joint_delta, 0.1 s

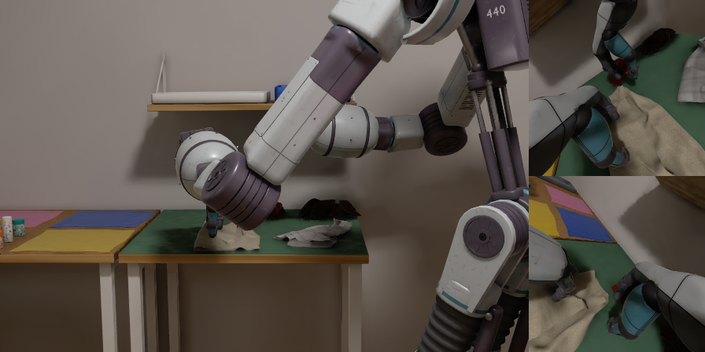R joints 53 29 -62 100 12 -84 72, 691 -59 823, 0 0 -100, 97 -24 0, 39, tips 21 28 153, 29 87 154, 6 87 154. L joints 37 29 -35 96 47 -62 -15, 671 100 794, 1 0 -100, -68 74 -1, 64, tips 21 -16 153, 30 -100 154, 5 -100 154. Torso joints 540. Base. Camera -784 1398 1202, 69 -71 -14, -72 -70 -1

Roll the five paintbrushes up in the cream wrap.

R500500500500500500500501t500500500i500501500m500500500 L505501501490508501492501t500500500i500500500m500499500 B500500500
